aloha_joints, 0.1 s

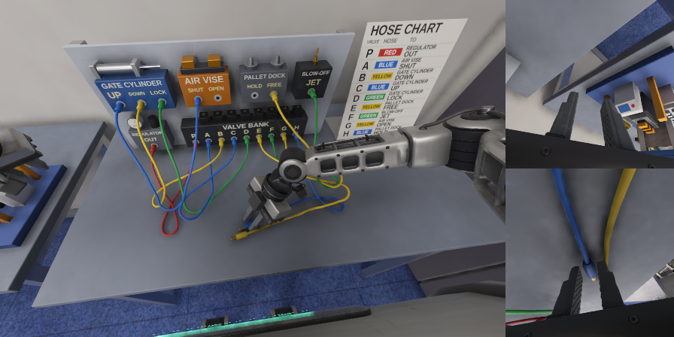R joints 70 36 -106 108 88 -47 -47, 317 -29 21, -19 46 -86, -93 -38 0, 21. L joints 83 86 -91 117 58 -72 72, 430 450 180, 41 29 -87, -57 82 0, 30. Torso joints 467. Base. Head -7 52. Camera 115 -9 513, 61 -8 -79, -12 -99 0
[1.445, 1.509, -1.580, 2.035, 1.005, -1.258, 1.249, 0.28, 1.219, 0.634, -1.845, 1.878, 1.529, -0.812, -0.814, 0.19, 0.467, 0.000, 0.000, 0.000, -0.122, 0.907]

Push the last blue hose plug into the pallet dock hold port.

[1.444, 1.507, -1.580, 2.032, 1.005, -1.257, 1.249, 0.28, 1.211, 0.631, -1.846, 1.868, 1.525, -0.807, -0.820, 0.19, 0.467, 0.000, 0.000, 0.000, -0.123, 0.904]
